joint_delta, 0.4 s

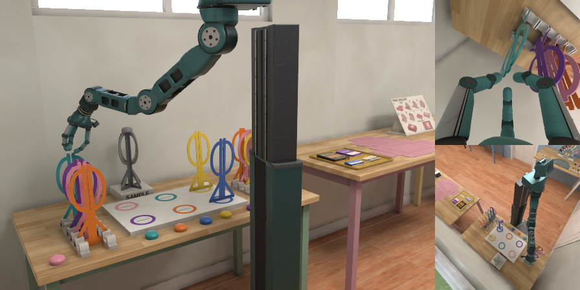R joints 41 46 55 -5 -56 -138, 594 -388 1058, 39 12 -91, -30 95 0, 25, tips 0 -21 152, 18 10 152, -19 11 153. Torso joints 831. Base. Camera 452 1297 1416, -26 -94 -22, -96 27 -2

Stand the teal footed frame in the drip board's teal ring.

R501500492503511504501t500499500i500500500m500500500 B500500500
